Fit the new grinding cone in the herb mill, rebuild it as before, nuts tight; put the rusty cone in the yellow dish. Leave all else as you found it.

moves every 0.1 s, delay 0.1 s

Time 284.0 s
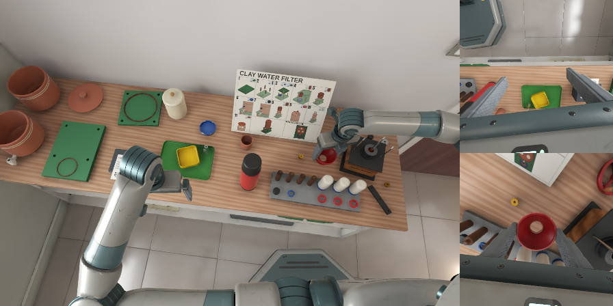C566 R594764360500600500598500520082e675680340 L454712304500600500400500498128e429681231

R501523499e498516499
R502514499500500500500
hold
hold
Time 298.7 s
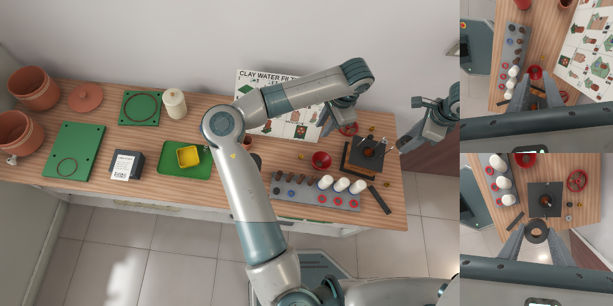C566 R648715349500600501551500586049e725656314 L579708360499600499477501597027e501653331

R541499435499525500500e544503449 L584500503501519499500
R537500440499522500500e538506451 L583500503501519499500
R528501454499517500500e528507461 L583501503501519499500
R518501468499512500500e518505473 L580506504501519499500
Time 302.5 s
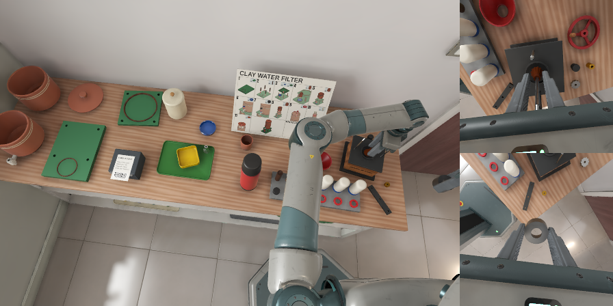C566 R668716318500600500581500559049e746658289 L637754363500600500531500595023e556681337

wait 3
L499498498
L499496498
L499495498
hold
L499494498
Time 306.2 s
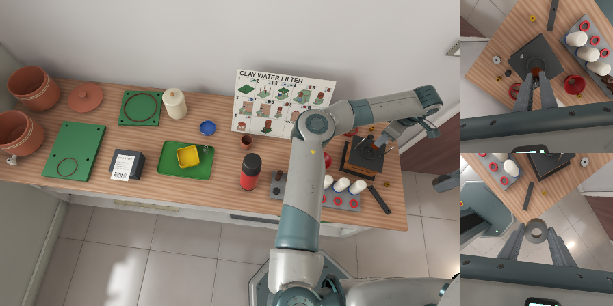C566 R668716318500600500581500559049e747658289 L637736364500600500429500430014e555671338

L499456497e505476497
L499457497e507476497
L500456497e508477496
L496457497500501500500e503478496
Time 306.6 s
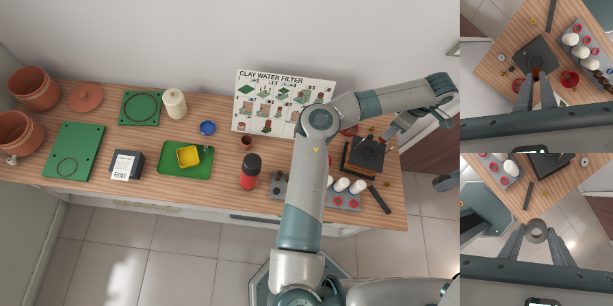C566 R668716318500600500581500559049e747658289 L637721364500600500429500430014e556661337

L479463497500504500500e486483500
L457474500500508500500e463488504
L436487501500512500500e439497506
L423494502499514500500e429503505
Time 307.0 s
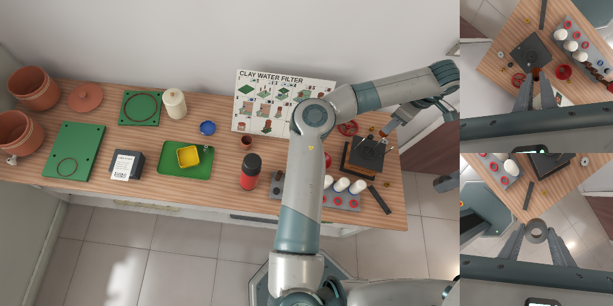C566 R668716318499600500581500559049e746658289 L625710363500600501423501436014e544656337

R498497499500500499500 L416498501499515500500e423506501
L415499500499515501500e424507496
L415499500500515501500e425507491
L415499500500515501500e426508486
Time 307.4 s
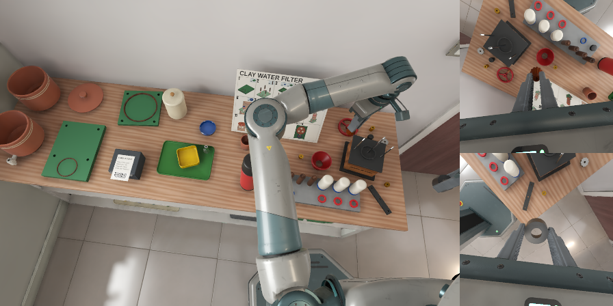C566 R667716318500600500581500559049e746658289 L596710364501600501413501451014e516658336

L415499500499515501500e429508482
R499498499 L415499500499515501500e432508478
L415499501499515501500e434509474
L415499501500515500500e436509470
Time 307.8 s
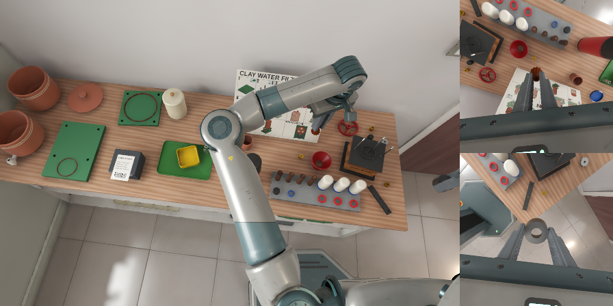C566 R667716318500600500581500559049e746658289 L566710364500600500405500468014e490660328

L415499501500515500500e439510467
L415499500500515501500e443500463
L416499500500514501500e447495460
L416499500500514501500e452497460
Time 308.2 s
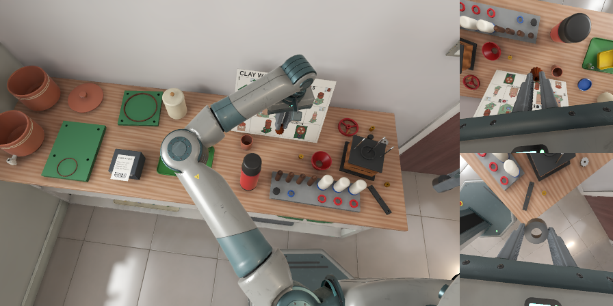C566 R667716318500600500581500559049e747658289 L539710365500600500401500484014e473662318

L416499501500515500500e457503461
L416499501500515501500e462508463
L416499501500515501500e466507463
L417499501500515501500e471508466
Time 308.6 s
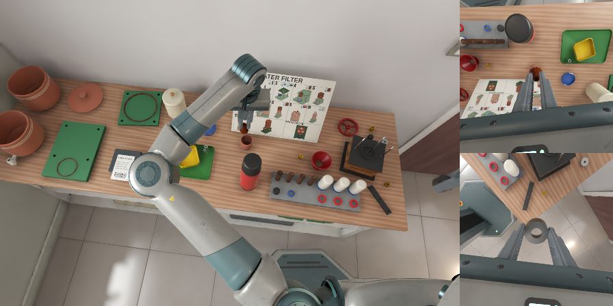C566 R667716318500600500581500559049e746658289 L505710365501600500400501505014e454663300

L417499501500515501500e475507468
L418502500500515501500e479506471
L421513501501515501500e482509475
L427528501501515501500e484513476
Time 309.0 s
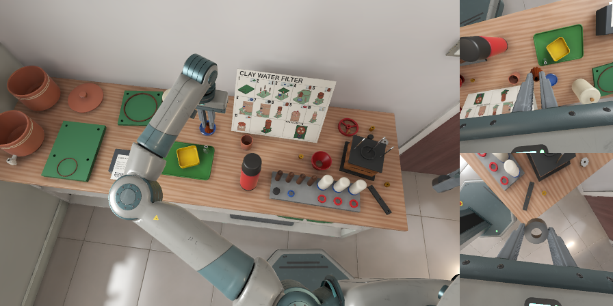C566 R667716318500600500581500559049e746658289 L476712365501600499403501523014e445665288

L440547501501515501500e487521481
L455563500500515501500e491525487
L472574500500515501500e494528492
L485579500501514501500e497528495
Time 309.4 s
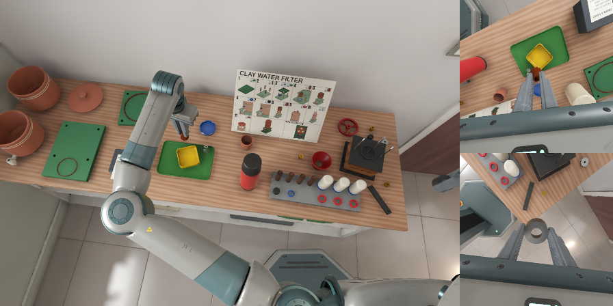C566 R667716318500600500581500559049e746658289 L457732365501600499409501541014e441673282

L494578500501510501500
L499571500
L501555499
L502537499
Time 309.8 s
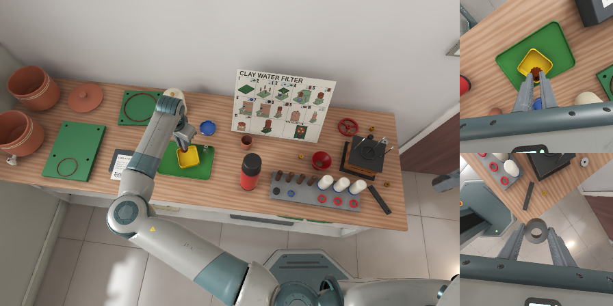C566 R667716318500600500581500559049e746658289 L455756365500600499413500549014e441681282

L501518499
hold
hold
hold
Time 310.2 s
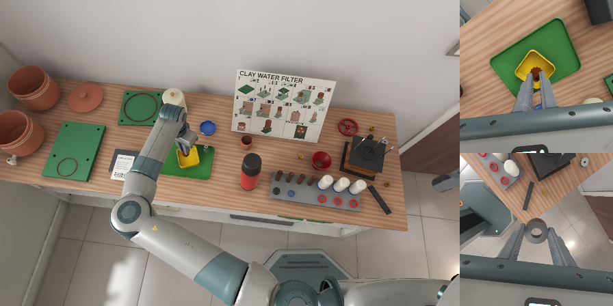C566 R667716318500600500581500559049e746658289 L455763365500600500413500549014e441684282

L501507500
L502516500
L502524499
L502525499
L501520499
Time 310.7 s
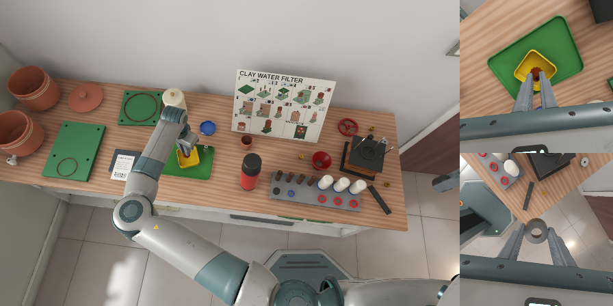C566 R667716318500600500581500559049e746658289 L456770366500600500413500549014e442687283

L500513499
L500505499
hold
hold
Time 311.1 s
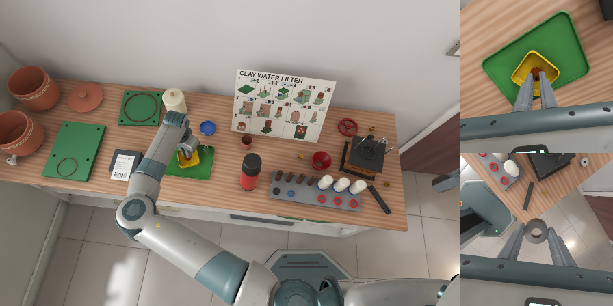C566 R667716318500600500581500559049e746658289 L456775366500600500413500548014e442689283

hold
L500500499
hold
L500501499
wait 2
L500495499
hold
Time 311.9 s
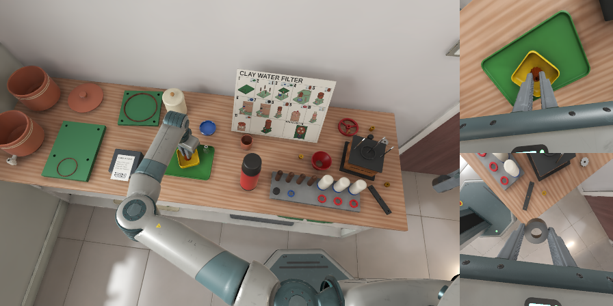C566 R667716318500600500581500559049e746658289 L456775366500600500413500548014e442689283

hold
hold
hold
L500495499
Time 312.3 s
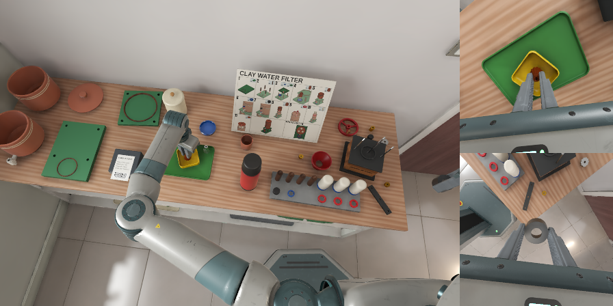C566 R667716318500600500581500559049e746658289 L456774366500600500413500549014e442689283

hold
hold
hold
hold
L501502499500500500512
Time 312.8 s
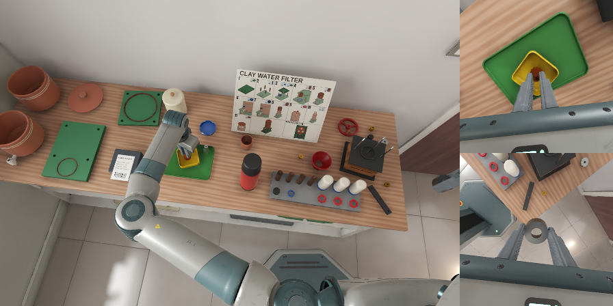C566 R667716318500600500581500559049e746658289 L456773365500600500413500549014e442688283

hold
hold
hold
L500498499
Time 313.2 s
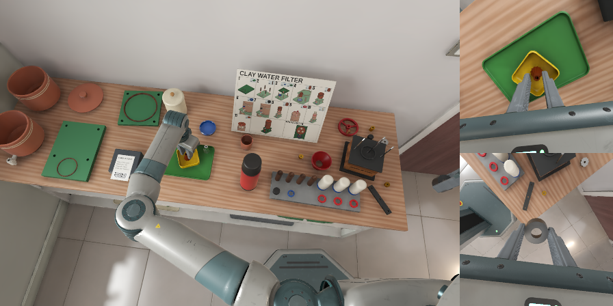C566 R667716318500600500581500559049e746658289 L456774365500600500413500549026e442689283

L501494499
L505486502500503500500
L516473507500510500500
L531469513500518500506
L546480520500523500500
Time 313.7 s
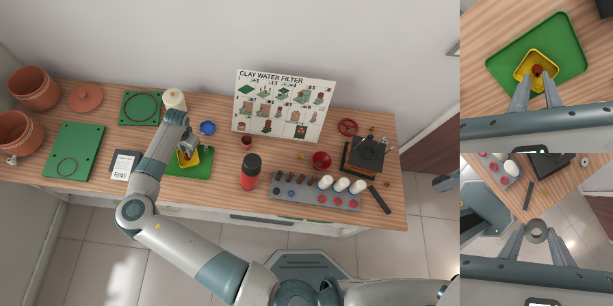C566 R667716318500600500581500559049e746658289 L458770366500600500415500552026e442688284

L550497521500522500500
L537510516500517500500
L521513508500511500500
L507509502
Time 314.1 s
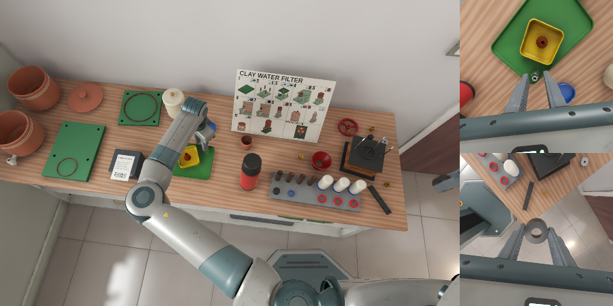C566 R667716318500600500581500559049e746658289 L473766374500600500431500572032e448688293

hold
L500500499
hold
hold
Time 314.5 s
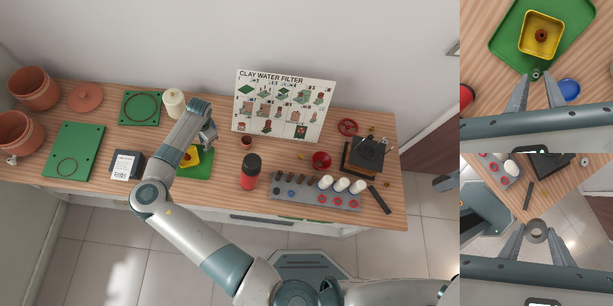C566 R667716318500600500581500559049e746658289 L475769374500600500434500575032e449689294

hold
hold
L501499499
hold
L501499499500501500500
L501499499
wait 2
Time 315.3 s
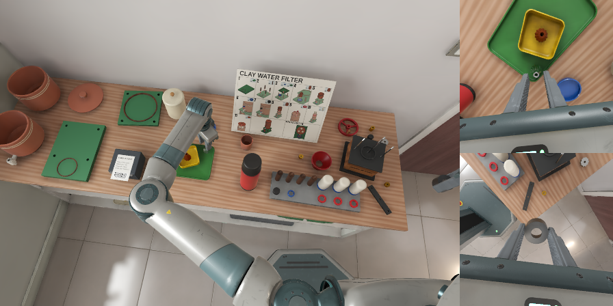C566 R667716318500600500581500559049e746658289 L475769374500600500435500576032e449689294

L500507499500500500496e502500502
L500514498
L500516498
L500513499
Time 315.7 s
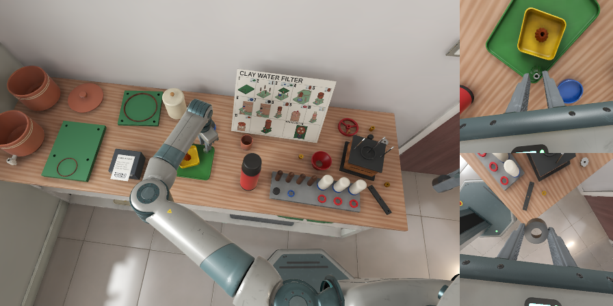C566 R667716318500600500581500559049e746658289 L475773374500600500435500576028e450690295

L500508499
hold
L500500499
hold
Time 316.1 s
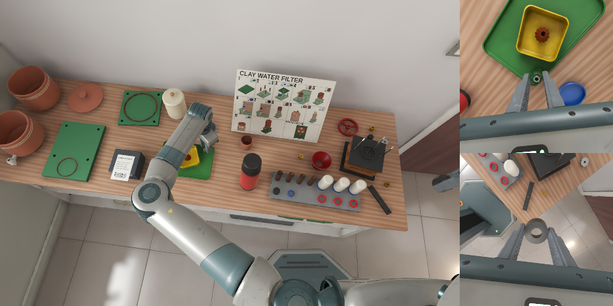C566 R667716318500600500581500559049e746658289 L475775374500600500435500576028e450691295

L500499499500500500473
hold
hold
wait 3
L500490499
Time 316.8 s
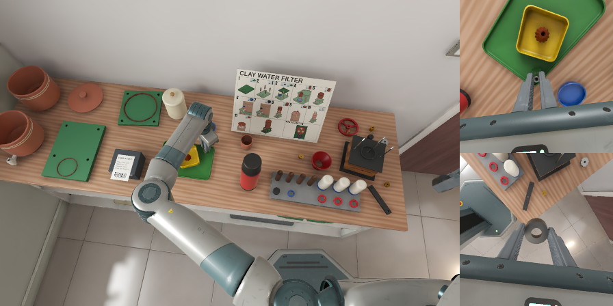C566 R667716318500600500581500559049e746658289 L475775374500600499435500576013e450691295

L500479499
L500460500
L500443499
L501428499500501500500
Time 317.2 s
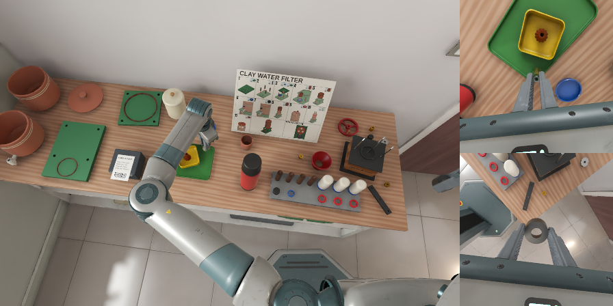C566 R667716318500600500581500559049e746658289 L475767374500600500435500576013e449689294

L502420499500503500500e499469502
L507417499500507500500e501466505
L514418498500510500500e505465507
L529425497500512500500
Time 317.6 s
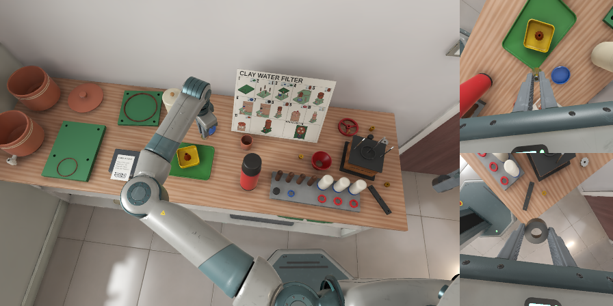C566 R667716318500600500581500559049e746658289 L477736374500600500441500580013e448675294

L544434495500513500500
L561452494499514500500
L572470493499514500500
L580486493499513500500e530492533
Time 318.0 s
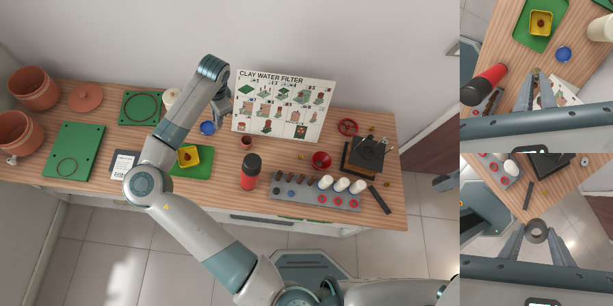C566 R667716318500600500581500559049e746658289 L493718373500600500453500588013e452669299

L582495493500513499500e532495533
L583498492500513499500e536495534
L583499492500513499500e539498534
L583499492500513499500e544497535
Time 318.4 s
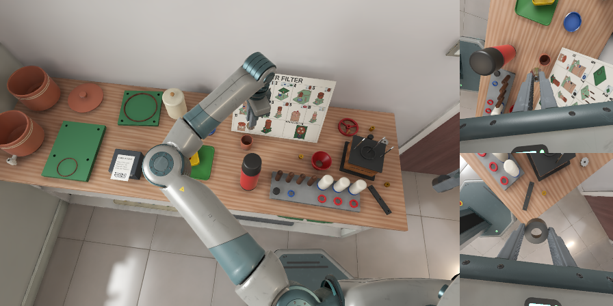C566 R667716318500600500581500559049e746658289 L522716371499600500468500595013e463666310

L583499492500513499500
L582499492500514500500
L582499492500514500500
L582499492500513499500
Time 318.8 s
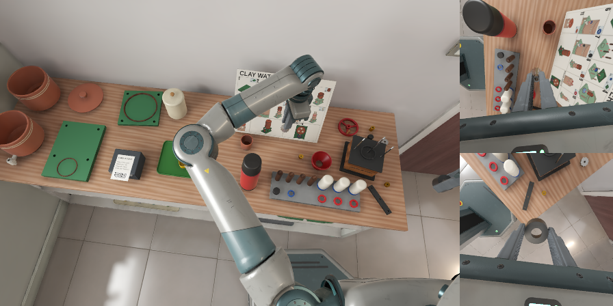C566 R667716318500600500581500559049e746658289 L556716369499600500487500599013e485664326

L582499492500513499500e564496527
L582499492500513499500e566495523
L582498493501513499500e570495520
L582498492501513499500e572498516
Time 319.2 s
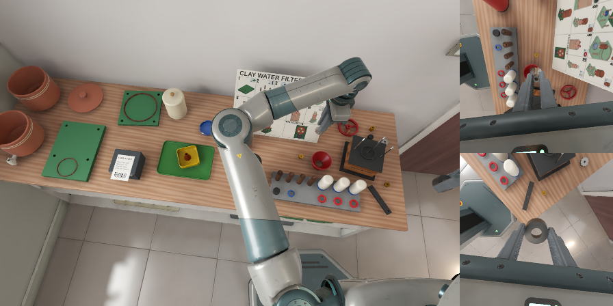C566 R668716318500600500581500559049e746658289 L586716367500600499503501600013e509663335

L582498492501513499500e576498512
L582499492501513500500e579498507
L581499493501513500500e578497501
L577500493501513499500e576498497
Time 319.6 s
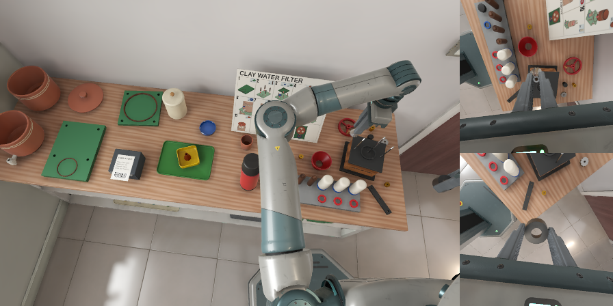C566 R668716318500600500581500559049e746658289 L616716365499600499519501598013e537661339

L569502493501512499500e568500493
L550506495500509499500
L531509497500506499500
L513508499
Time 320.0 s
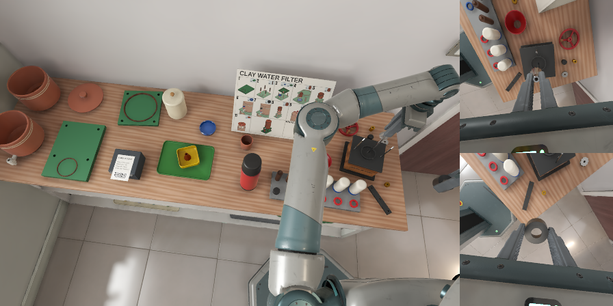C566 R668716318500600500581500559049e746658289 L637718363499600499531501595013e557662337

L503504499501501499500
hold
hold
hold
